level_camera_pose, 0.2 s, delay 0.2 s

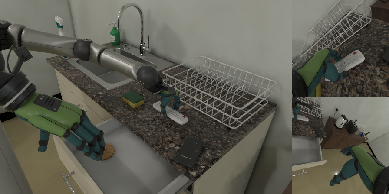R -155 329 330, 0 100 0, 100 0 1, 96, tips 15 -12 123, 21 106 124, 4 106 125, -13 107 122, -28 104 102. L 96 546 751, 1 100 -1, -75 0 -66, 41, tips 16 -21 124, 23 -77 125, 7 -77 124, -10 -41 57, -21 -40 52. Camera 738, 0 53 84, 100 0 0
R461582333500600500600500501096t500500500i500500500m500500500r500500500l500500500 L524637438501600499425500434041t500500500i500500500m500500500r500500500l500500500

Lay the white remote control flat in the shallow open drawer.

R461582332 L524635437501600499424500435026t501481496i499510499m500509498r499498499l500499499
